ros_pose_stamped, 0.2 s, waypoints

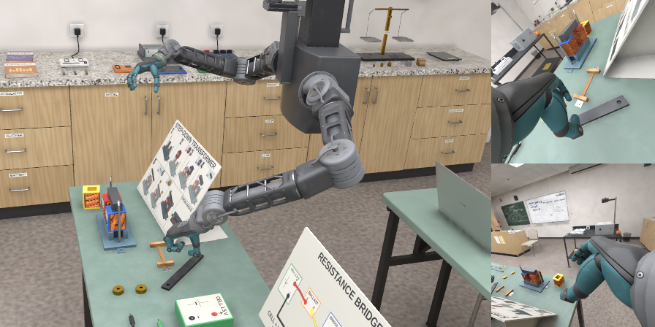R 543 -304 347, 6 72 -69, 95 17 25, 69, tips 15 5 124, 21 88 126, 4 89 125, -12 89 122. L 482 397 67, -3 -3 -100, -83 55 1, 20, tips 17 -23 106, 17 -72 108, 6 -44 74, -10 -40 66. Base. Camera 690 1808 1024, -23 -88 -42, -97 22 8
right_pose: {position: {x: 0.5425, y: -0.3038, z: 0.3472}, orientation: {x: -0.553, y: -0.735, z: -0.331, w: 0.211}}
right_gripper: {position: 0.0686}
right_thumb: {thumb_x: 0.0148, thumb_y: 0.0050, thumb_z: 0.1242}
right_index: {index_x: 0.0208, index_y: 0.0885, index_z: 0.1258}
right_middle: {middle_x: 0.0037, middle_y: 0.0887, middle_z: 0.1255}
right_ring: {ring_x: -0.0121, ring_y: 0.0888, ring_z: 0.1218}
left_pose: {position: {x: 0.4824, y: 0.3971, z: 0.0669}, orientation: {x: 0.473, y: -0.881, z: 0.008, w: 0.021}}
left_gripper: {position: 0.0200}
left_thumb: {thumb_x: 0.0169, thumb_y: -0.0226, thumb_z: 0.1064}
left_index: {index_x: 0.0167, index_y: -0.0715, index_z: 0.1076}
left_middle: {middle_x: 0.0061, middle_y: -0.0436, middle_z: 0.0742}
left_ring: {ring_x: -0.0102, ring_y: -0.0402, ring_z: 0.0658}
base: {forward: 0.0000, left: 0.0000, turn_left: 0.000}

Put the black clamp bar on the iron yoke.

right_pose: {position: {x: 0.5426, y: -0.3039, z: 0.3473}, orientation: {x: -0.553, y: -0.735, z: -0.331, w: 0.211}}
right_thumb: {thumb_x: 0.0148, thumb_y: 0.0049, thumb_z: 0.1242}
right_index: {index_x: 0.0208, index_y: 0.0883, index_z: 0.1258}
left_pose: {position: {x: 0.4812, y: 0.3988, z: 0.0421}, orientation: {x: 0.452, y: -0.892, z: -0.003, w: 0.002}}
left_gripper: {position: 0.0198}
left_thumb: {thumb_x: 0.0169, thumb_y: -0.0224, thumb_z: 0.1062}
left_index: {index_x: 0.0165, index_y: -0.0717, index_z: 0.1076}
left_middle: {middle_x: 0.0062, middle_y: -0.0437, middle_z: 0.0745}
left_ring: {ring_x: -0.0102, ring_y: -0.0402, ring_z: 0.0659}
base: {forward: 0.0000, left: 0.0001, turn_left: 0.000}
